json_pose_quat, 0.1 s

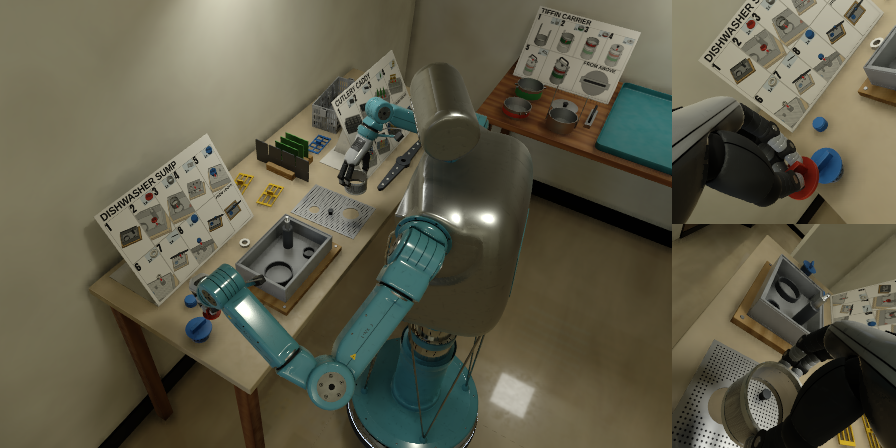R 360 -239 132, 0 0 -100, 39 92 0, 65, tips 15 2 125, 24 83 125, 6 83 126. L 479 400 202, 0 0 -100, -91 42 0, 1, tips 16 -39 124, 24 -56 125, 6 -55 125. Base. Camera -28 994 1241, 24 -66 -71, -93 -37 4
{"right": {"position": [0.360, -0.239, 0.132], "rotation": [0.002, -0.197, -0.980, 0.001], "gripper": 0.065, "thumb": [0.015, 0.002, 0.125], "index": [0.024, 0.083, 0.125], "middle": [0.006, 0.083, 0.126]}, "left": {"position": [0.479, 0.400, 0.202], "rotation": [0.000, -0.538, 0.843, -0.001], "gripper": 0.001, "thumb": [0.016, -0.039, 0.124], "index": [0.024, -0.056, 0.125], "middle": [0.006, -0.055, 0.125]}, "base": [0.000, 0.000, 0.000]}

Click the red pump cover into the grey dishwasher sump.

{"right": {"position": [0.360, -0.240, 0.132], "rotation": [0.001, -0.198, -0.980, -0.001], "gripper": 0.050, "thumb": [0.015, 0.015, 0.126], "index": [0.023, 0.077, 0.125], "middle": [0.006, 0.077, 0.125]}, "left": {"position": [0.479, 0.399, 0.203], "rotation": [0.001, -0.538, 0.843, 0.001], "gripper": 0.000, "thumb": [0.016, -0.052, 0.120], "index": [0.023, -0.051, 0.123], "middle": [0.006, -0.048, 0.122]}, "base": [-0.011, 0.021, 0.061]}
